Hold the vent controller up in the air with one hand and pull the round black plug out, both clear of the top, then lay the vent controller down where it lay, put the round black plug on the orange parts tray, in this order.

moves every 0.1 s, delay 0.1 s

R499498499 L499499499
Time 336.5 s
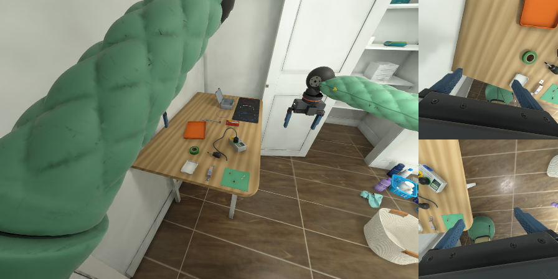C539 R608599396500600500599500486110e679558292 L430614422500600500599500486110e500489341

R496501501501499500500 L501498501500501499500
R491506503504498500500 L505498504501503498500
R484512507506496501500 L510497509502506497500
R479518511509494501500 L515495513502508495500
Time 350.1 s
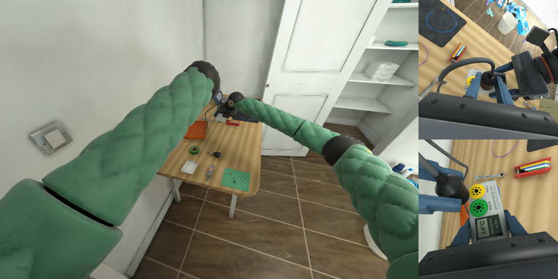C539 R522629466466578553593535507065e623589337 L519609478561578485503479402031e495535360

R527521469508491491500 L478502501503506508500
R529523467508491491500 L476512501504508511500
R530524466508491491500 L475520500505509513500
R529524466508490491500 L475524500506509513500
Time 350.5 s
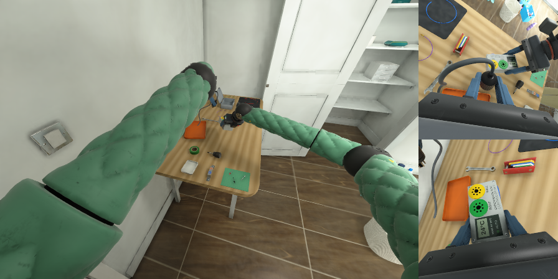C539 R532638455469576557595523521065e635591330 L511611479550585484497483402031e493537362

R528524466508490491500 L475524501506510514500
R527523468507492491500 L475524501506510514500
R524524472506493492500 L474523501506510514500
R516522480504494494500 L475523501506509514500
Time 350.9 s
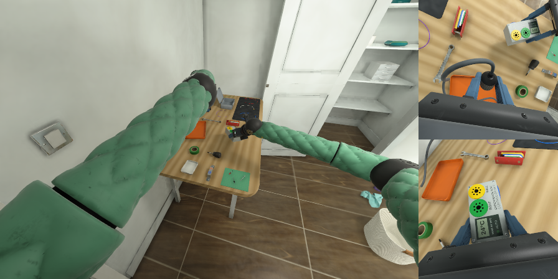C539 R545649441471573562593507536065e650595317 L501622480530594485485489402031e494544362

R510522487503497496500 L476522501506509514500
R503519493 L475523501505510514500
R500513497 L475522502505510514500
R499507499500499500500 L475523502506509514500
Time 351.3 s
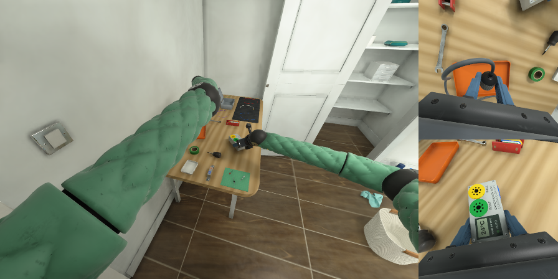C539 R550659436472572564591500541065e654598312 L490633482508599490473493404031e497551362

R499504499500499500525 L477521502506509513500
L479518502505509512500
R499499498 L481515502505508511500
L485511500504505508500
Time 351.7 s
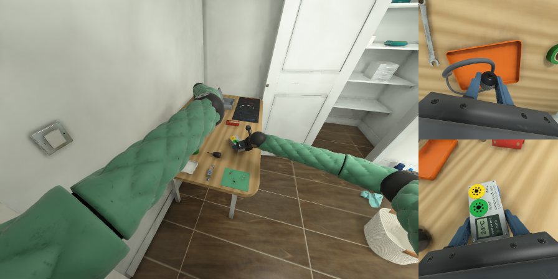C539 R550661436471572563591500542090e653599312 L479644484486599499460493409031e502561359

L490507500503504505500
L494502500502502503500
hold
L498498498500500500500
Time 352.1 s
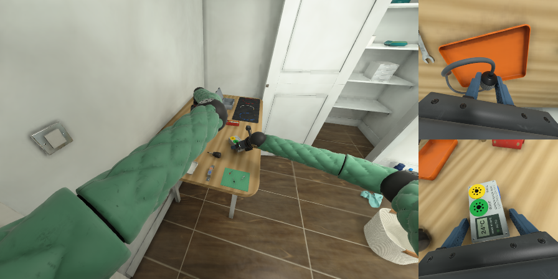C539 R550662436471572563591500542090e653599312 L476647485479598503456493411031e503563358

hold
hold
R500494495 L499503498
R503488490 L500509498
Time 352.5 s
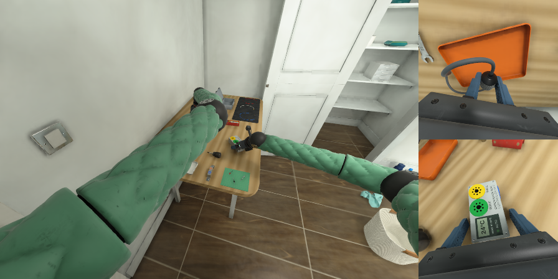C539 R550662436471572563591500542090e654599312 L476647484478598503456493411031e503563358

R506480484 L500516498
R508474479 L500519498e473522511
R508466477 L499521498
R508461477 L499518499
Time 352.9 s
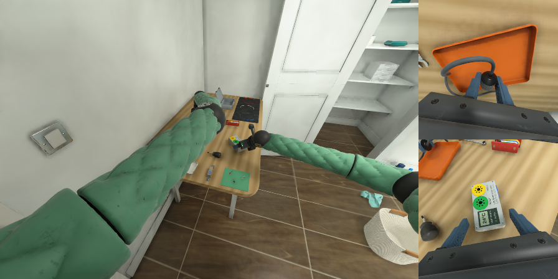C539 R553655430471572563591500541090e659596307 L476654484478598503456493411031e501567359

R508458479 L499515498
R507460481 L499509498
R504467486 L499505498
R503476490 L499503498
